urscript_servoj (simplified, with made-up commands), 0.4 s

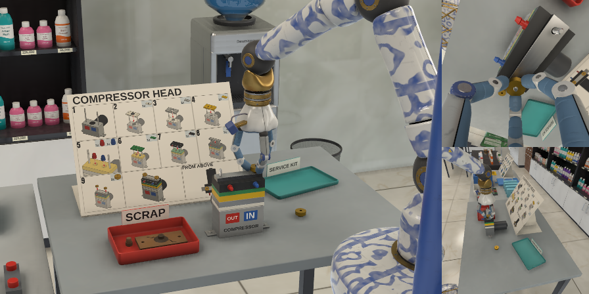R joints -6 24 10 102 -6 54 31, 503 101 160, 0 -1 -100, 97 -23 1, 20, tips 0 -18 145, 16 8 146, -15 9 146. Torso joints 539. Base. Camera -753 1001 797, 79 -50 -36, -54 -84 1
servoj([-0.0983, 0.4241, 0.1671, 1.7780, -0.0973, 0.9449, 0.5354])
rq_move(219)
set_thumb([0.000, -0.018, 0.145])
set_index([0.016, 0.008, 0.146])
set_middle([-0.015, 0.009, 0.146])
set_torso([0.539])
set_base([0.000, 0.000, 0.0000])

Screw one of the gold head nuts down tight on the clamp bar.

servoj([-0.2204, 0.4175, 0.0114, 1.7785, -0.0125, 0.9420, 1.2124])
rq_move(247)
set_thumb([0.000, -0.006, 0.139])
set_index([-0.002, 0.002, 0.136])
set_middle([-0.002, -0.004, 0.137])
set_base([0.000, 0.000, 0.0005])
